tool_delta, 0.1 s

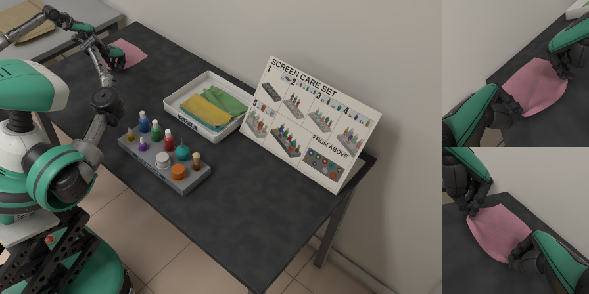R -446 1104 1429, -5 99 9, 51 -5 86, 0, tips 14 40 126, 22 51 126, 4 51 126, -13 47 122, -27 49 110. L -557 1086 1538, 10 99 -6, -83 5 -56, 0, tips 14 -41 125, 23 -51 126, 3 -50 125, -13 -47 122, -27 -49 109. Base. Camera 1124, 1 75 66, 100 -1 0

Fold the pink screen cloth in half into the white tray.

R500500499t501513496i499493497m500497499r500500500l500500500 L500500500500500500501t502487496i498508497m501504498r500499500l500499500 B500500500
